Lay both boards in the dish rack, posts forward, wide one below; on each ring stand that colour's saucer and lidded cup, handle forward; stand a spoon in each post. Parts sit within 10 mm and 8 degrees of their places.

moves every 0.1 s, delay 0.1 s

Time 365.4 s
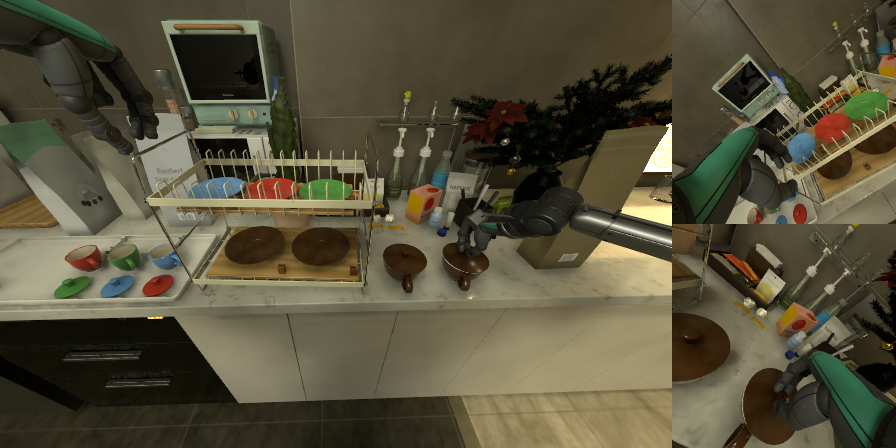C537 R581597352501600506499494600009t514534624i523556625m506559625r490543555l478542551e622541250 L437519321500598518499518402023t515472625i523434626m506434625r490460566l479461560e376516244 E500530

hold
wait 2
Rt502516494
Rt502514495i499495498m500491496
R500500499t501506498i500498499m500496498
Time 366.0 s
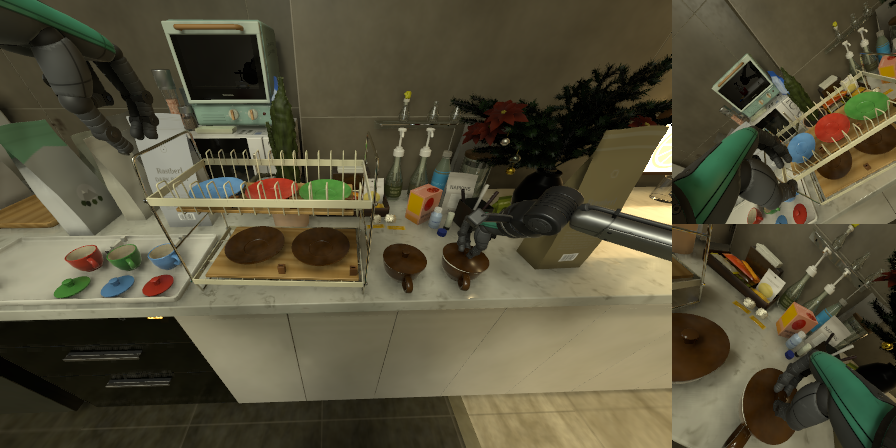C537 R581597352502600505499495600009t514534624i523556625m506559625r490543555l478542551e622541250 L437519321500598518499518402023t515472625i523434626m506434625r490460566l479461560e376516244 E500530

Rt500499500i500501500m500501500
Rm500501500
Rt500498500i499501500m500502500
Rt500498500i500502500m500502500
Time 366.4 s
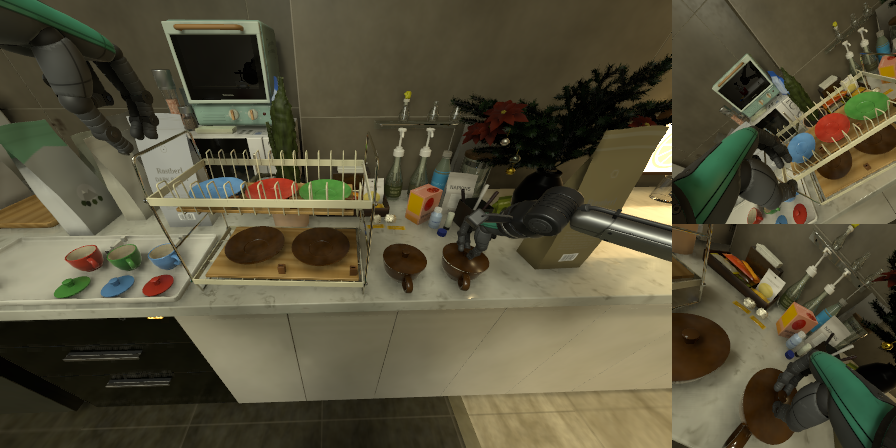C537 R581597351502600506499494600013t514532624i523558625m506561625r490543555l478542551e622541250 L437519321500598518499518402023t515472625i523434626m506434625r490460566l479461560e376516244 E500530

Rt500496500i500505500m500504500
Rt500493500i500511500m500508500r500499502l500499501
Rt501494500i500509500m500506500r500498506l501498505
Rr500498504l500499504
